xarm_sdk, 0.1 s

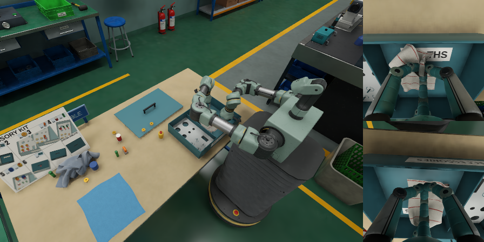R 355 42 71, 6 0 -100, 45 89 3, 0, tips 0 -6 147, 7 3 147, -5 5 147. L 538 41 72, -4 -1 -100, 50 -87 -2, 4, tips 0 5 146, 8 -10 146, -10 -7 145. Base. Camera -1 855 1062, 43 -47 -77, -69 -72 5
right.set_servo_cartesian([355.4, 41.8, 71.4, 178.5, 3.1, 153.2])
right.set_gripper_position(0)
right.move_thumb(0.0, -6.4, 146.6)
right.move_index(7.4, 2.8, 147.4)
right.move_middle(-4.7, 5.0, 146.6)
left.set_servo_cartesian([537.9, 40.7, 71.7, -179.1, 2.2, 30.1])
left.set_gripper_position(21)
left.move_thumb(0.0, 4.5, 145.9)
left.move_index(7.8, -9.6, 145.7)
left.move_middle(-10.4, -6.8, 144.9)
base.move(0.0, 0.0, 0.0)

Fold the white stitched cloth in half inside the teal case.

right.set_servo_cartesian([355.5, 41.9, 75.3, 178.5, 3.1, 153.2])
right.set_gripper_position(2)
right.move_thumb(0.0, -3.4, 144.8)
right.move_index(1.2, 2.1, 144.3)
right.move_middle(-1.7, 2.9, 144.4)
left.set_servo_cartesian([537.3, 40.5, 75.7, -179.1, 2.3, 30.2])
left.set_gripper_position(201)
left.move_thumb(0.0, -22.5, 125.9)
left.move_index(-23.9, 13.4, 116.7)
left.move_middle(21.5, 12.0, 118.0)
base.move(0.0, -0.2, 0.0)
